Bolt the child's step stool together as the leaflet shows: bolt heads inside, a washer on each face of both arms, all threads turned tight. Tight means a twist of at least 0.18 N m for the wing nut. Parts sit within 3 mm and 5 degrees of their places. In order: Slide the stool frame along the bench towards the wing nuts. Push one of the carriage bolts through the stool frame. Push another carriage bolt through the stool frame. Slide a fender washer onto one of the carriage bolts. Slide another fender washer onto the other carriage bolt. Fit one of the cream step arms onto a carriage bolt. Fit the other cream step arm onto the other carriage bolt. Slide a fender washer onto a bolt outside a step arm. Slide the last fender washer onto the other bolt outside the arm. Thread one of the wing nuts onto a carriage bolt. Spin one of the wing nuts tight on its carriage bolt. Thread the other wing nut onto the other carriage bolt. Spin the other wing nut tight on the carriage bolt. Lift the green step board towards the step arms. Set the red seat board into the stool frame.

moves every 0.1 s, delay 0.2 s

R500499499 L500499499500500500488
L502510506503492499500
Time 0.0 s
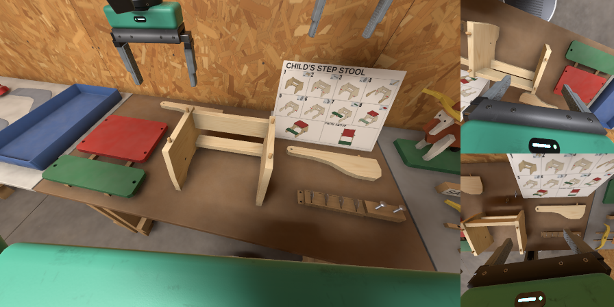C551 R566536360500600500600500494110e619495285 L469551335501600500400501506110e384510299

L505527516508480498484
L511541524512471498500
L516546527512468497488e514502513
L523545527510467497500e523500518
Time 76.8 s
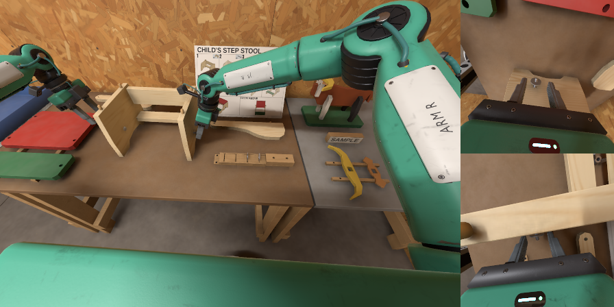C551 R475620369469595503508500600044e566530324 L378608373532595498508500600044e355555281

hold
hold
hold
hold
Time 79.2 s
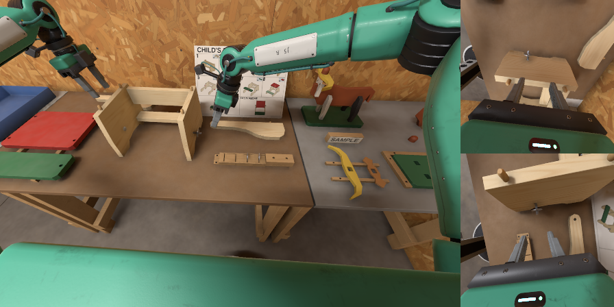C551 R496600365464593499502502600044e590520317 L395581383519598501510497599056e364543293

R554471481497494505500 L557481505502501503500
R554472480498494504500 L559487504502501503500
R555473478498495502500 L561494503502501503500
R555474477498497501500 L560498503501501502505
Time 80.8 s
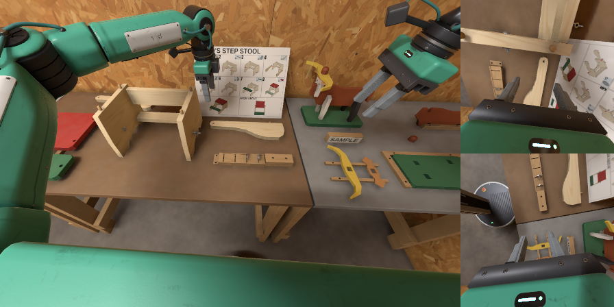C551 R587562330480597515509487599044e658525253 L489595392505600503511496599073e416540330

L544538505499498502500
L542540505499498501500
L539542504499497501500
L534542503499497502500
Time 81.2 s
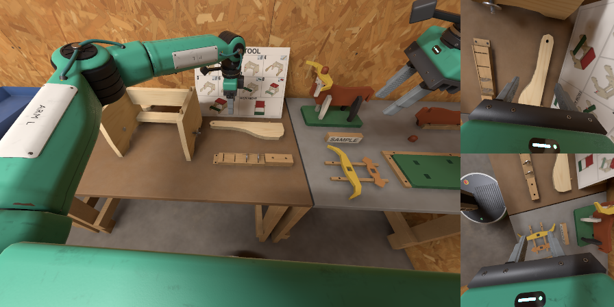C551 R591560330485597518511483598044e658525250 L511613394502600500508500600076e436548334

L520527501
L506509500
hold
hold
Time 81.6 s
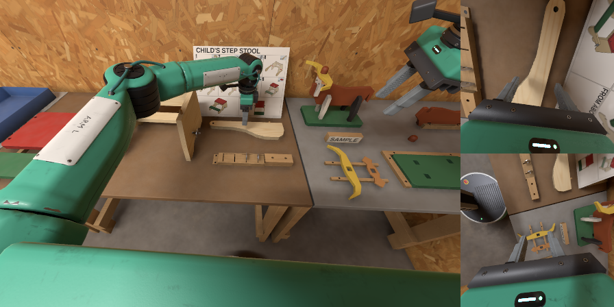C551 R591560330485597518512483598044e658525251 L518623395500600499505501600076e448556335

hold
hold
hold
hold
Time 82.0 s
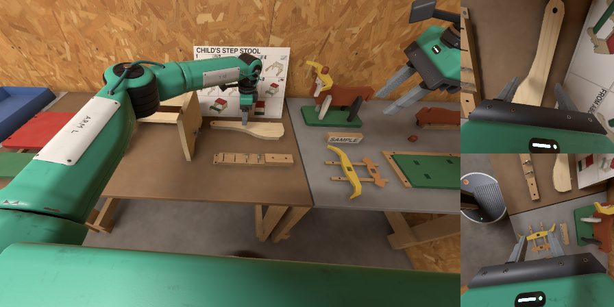C551 R591560330485597518512483598044e658525251 L518623396500600500505500600076e448556335

R497499498 L497499498
R496499498
L497499499
hold
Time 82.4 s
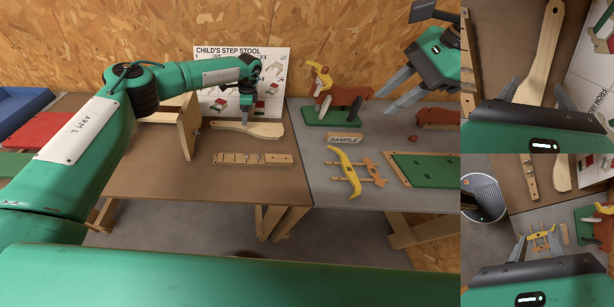C551 R590560330485597518512483598044e658525251 L518623395500600500505500600076e448556335

hold
hold
hold
hold
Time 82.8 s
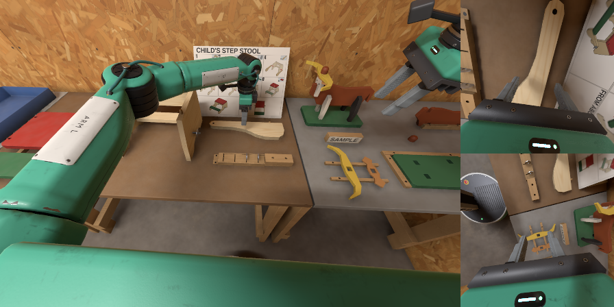C551 R590560330485597518512483598044e658525251 L517623395500600500506500600076e447556335

hold
hold
hold
hold
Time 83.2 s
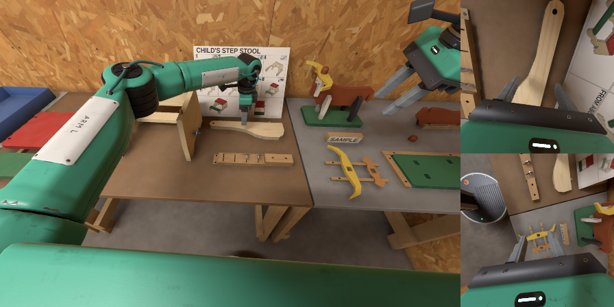C551 R590560330485597518512483598044e658525251 L517623395500600500506500600076e447556335

hold
hold
hold
L498513500
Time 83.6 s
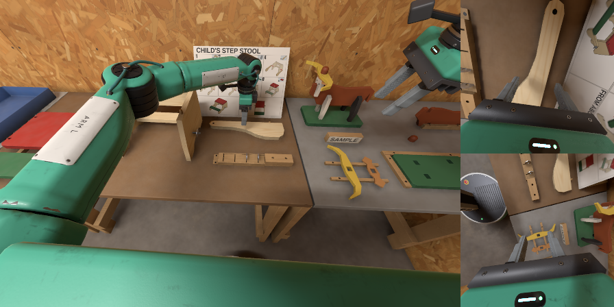C551 R590560330485597518512483598044e658525251 L517623395500600500506500600076e447556335

L498526500501500499500
L498531500
L497526500501500499500
L498519500
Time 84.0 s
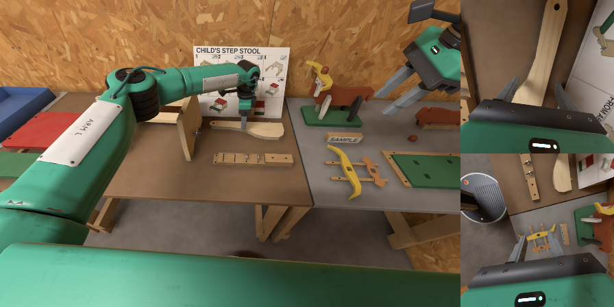C551 R590560330485597518512483598044e658525251 L517631396501600500506500600076e447560335

L499513499
L500506499
L499502498
hold
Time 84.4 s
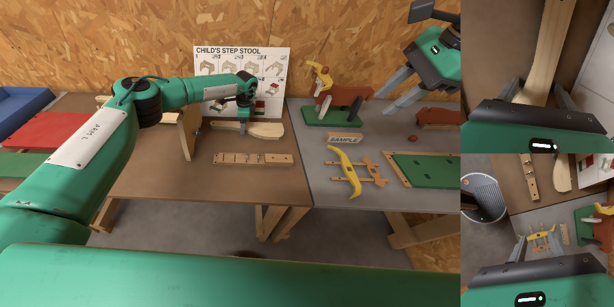C551 R590560330485597518512483598044e658525251 L517638396501600501506499600076e448564335

hold
L499500498500500500460
L499500498500501500460
L499500499500501500460
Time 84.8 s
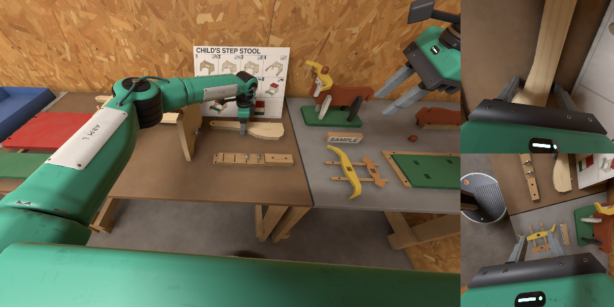C551 R590560330485597518512483598044e658525251 L517638396501600501505499600075e448564335

L499500500500500500460
L499500500500500500490
L499500499501500500490
L499500499501500499490
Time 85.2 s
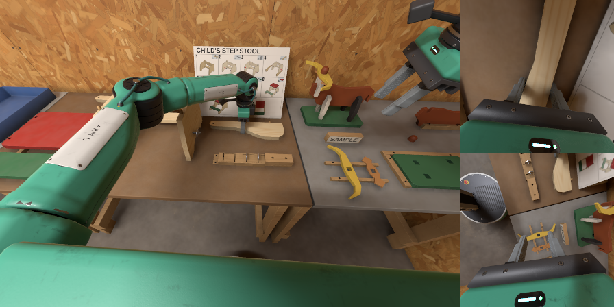C551 R590560330485597518512483598044e658525251 L517638396501600500506500600051e448564335

hold
hold
L499500499500500500500
hold
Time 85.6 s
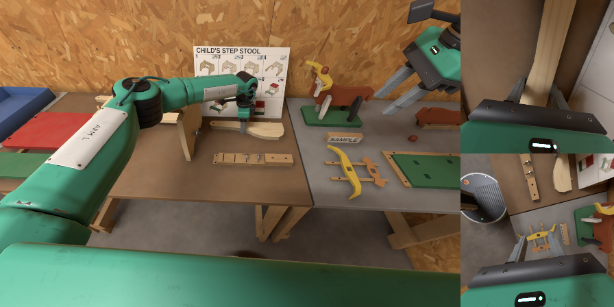C551 R590560330485597518512483598044e658525251 L517638396501600501506499600051e448564335

hold
hold
hold
hold
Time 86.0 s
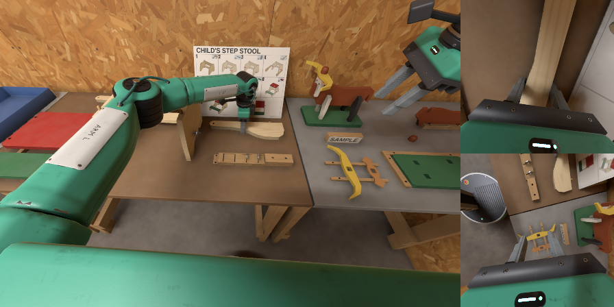C551 R590560330485597518512483598044e658525251 L517638396501600500506500600051e448564335

hold
hold
hold
hold
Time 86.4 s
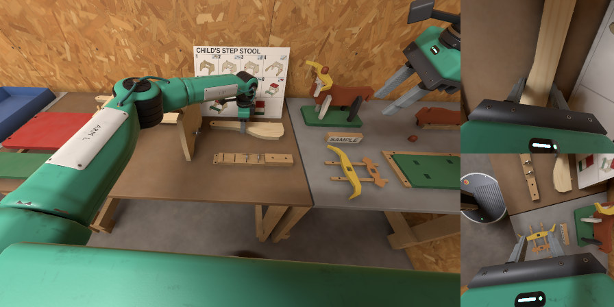C551 R590560330485597518512483598044e658525251 L517638396501600500506500600051e448564335

hold
hold
hold
hold
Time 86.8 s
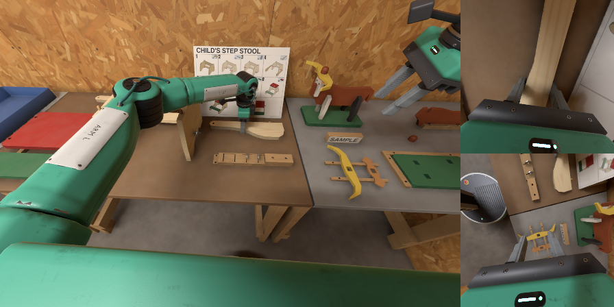C551 R590560330485597518512483598044e658525251 L517638396501600500506500600051e448564335

hold
hold
hold
hold
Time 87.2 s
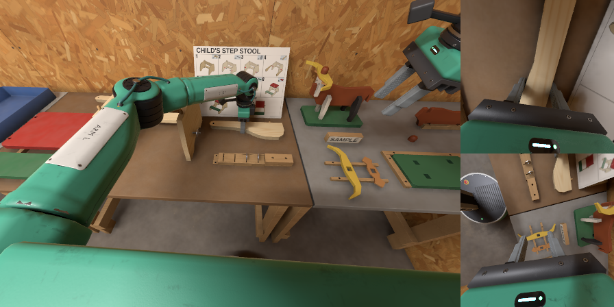C551 R590560330485597518512483598044e658525251 L517638396501600500506500600051e448564335

L499485499
L499470499
L498454498501501499500
R495500500500499502505 L497448495502504497500
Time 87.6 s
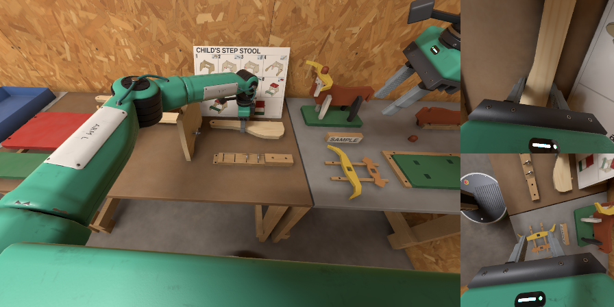C551 R590560330485597518512483598044e658525251 L517630396501600501506499600051e447561335

R477510508497494509500 L492450486507513493500
R456522517494490517505 L487458477511521489500e442475495
R444529522494490521500 L481465470512526486500
R443529521495493522504 L479471465512528486500
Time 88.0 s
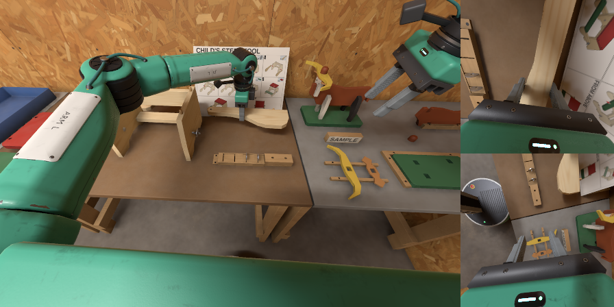C551 R581565334472595512506489599054e656525257 L514613391510599510523488597051e431549335

R445529519495495522500e488510538 L478473460512529487500
R446529518495496521505e485510540 L477476458512529487500
R446528518496497519500e484516542 L475478457512529487500
R445529519496498518505e483522543 L472481455512530487500
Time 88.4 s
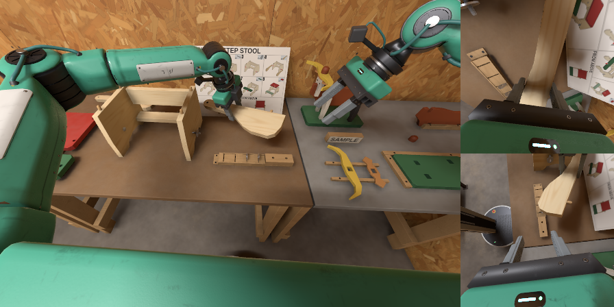C551 R559578342444583501499498600063e652528272 L506602375534592518555465576051e403547327

R444529519497499518500e480525543 L470483452512530486500
R445529519497500517505 L470486451511528484500
R446528518497500515500 L471489453509526482500
R447528519498500514504 L473492456507524481500
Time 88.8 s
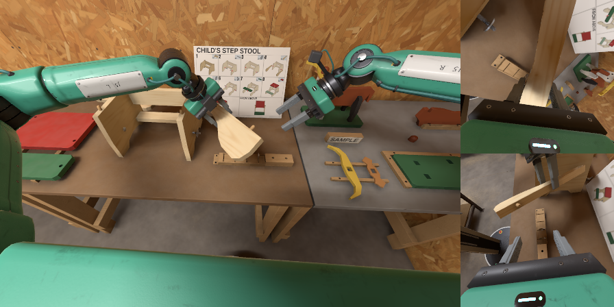C551 R537590350426567496497503600073e644538289 L495595356558580515570442541051e378554312

R447528519499501512500 L476496462505520480500
R447529519499501511500 L480499466503516479500
R447529519499501510500 L483501472501512477500
R448529520499501509500 L486503478498509475500
